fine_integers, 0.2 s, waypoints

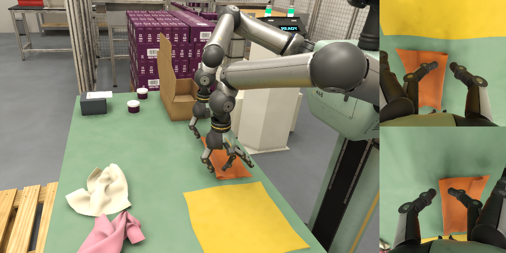R 504 -200 38, -5 1 -100, -100 7 5, 23, tips 0 -23 145, 23 102 129, 0 18 146, -23 103 129. L 523 18 39, -6 1 -100, 99 -9 -6, 23, tips 0 24 145, 23 -101 130, 0 -17 146, -23 -102 129. Base. Camera 836 689 587, -26 -84 -48, -96 27 4
50365,-19974,3803,21202,-22805,-588,2310,0,-2285,14488,2303,10234,12947,0,1795,14632,-2303,10250,12931,52293,1750,3862,-22897,-20817,510,2322,0,2359,14477,2303,-10120,12964,0,-1732,14631,-2303,-10231,12947,0,0,0

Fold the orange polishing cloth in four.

50363,-19960,3506,21202,-22810,-592,2247,0,-2085,14472,2303,10339,12922,0,1866,14683,-2303,10241,12940,52292,1758,3583,-22874,-20806,547,1445,0,2260,14477,2303,-10220,12864,0,-1932,14631,-2303,-10231,12847,7,0,-2
